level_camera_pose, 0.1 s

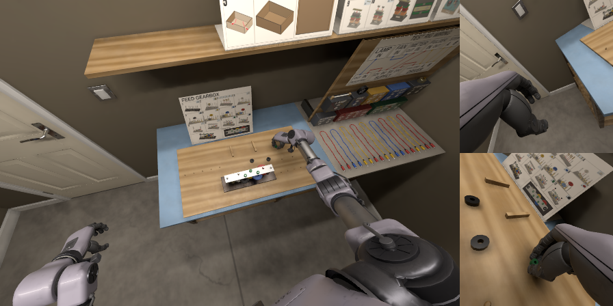R 295 844 498, -1 100 0, -70 0 72, 9, tips 15 33 125, 21 57 126, 5 57 126, -11 40 66, -27 38 60. L -477 665 -10, 0 100 0, 49 0 -87, 44, tips 15 -18 124, 23 -76 126, 5 -76 125, -13 -76 122, -34 -77 109. Base. Head -29 62. Camera 871, 0 88 47, 100 0 0
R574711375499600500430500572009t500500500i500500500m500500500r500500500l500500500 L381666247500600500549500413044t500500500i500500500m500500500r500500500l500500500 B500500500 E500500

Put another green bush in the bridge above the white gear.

R574708374500600500430500572000t501507497i500497498m500498498l500500499 Lt500501500 E500499
